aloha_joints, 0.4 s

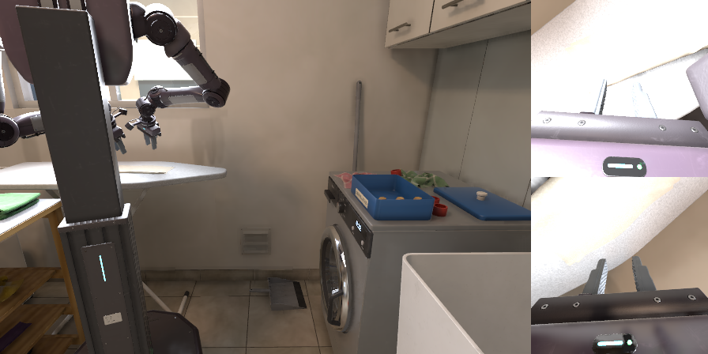R joints 27 42 -53 106 -47 -61 -22, 492 -145 149, 49 0 -87, 71 58 40, 35. L joints -4 8 -44 108 22 -72 -33, 424 -18 149, 42 -19 -89, -77 -59 -24, 35. Torso joints 945. Base. Camera -958 -191 407, 89 -33 -30, -35 -94 0
[-0.073, 0.135, -0.765, 1.879, 0.381, -1.254, -0.579, 0.32, 0.464, 0.729, -0.928, 1.847, -0.813, -1.057, -0.378, 0.32, 0.945, 0.000, 0.000, 0.000]

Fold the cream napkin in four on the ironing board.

[0.006, 0.044, -0.870, 1.869, 0.649, -1.425, -0.320, 0.37, 0.715, 0.581, -0.880, 1.568, -1.205, -0.854, -0.648, 0.37, 0.945, 0.000, 0.000, 0.000]
